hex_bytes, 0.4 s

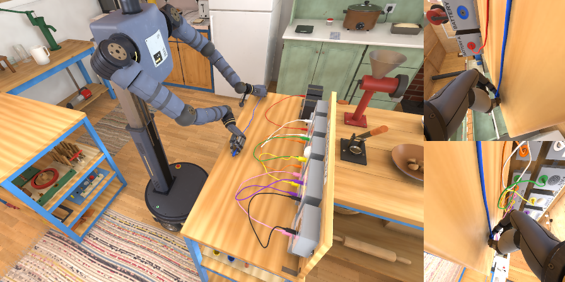R 61 820 745, -31 58 -76, 91 -4 -40, 0, tips 14 35 124, 16 57 126, 7 43 69, -10 40 61, -21 40 55. L 284 821 1255, 34 57 75, -92 3 40, 0, tips 14 -36 124, 16 -58 125, 6 -44 72, -10 -40 63, -21 -40 57. Base. Camera 1691, -5 70 71, 100 7 0

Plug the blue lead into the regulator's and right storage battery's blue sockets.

6EE81372A7D18027DDFFF7F67B581A7F384081A8018037C88017FF7DE7F58087DD6EA7EB7198327FE820FEF7FF82E8087F37E58148017FB7CE8018017CB8067F27DC800800800
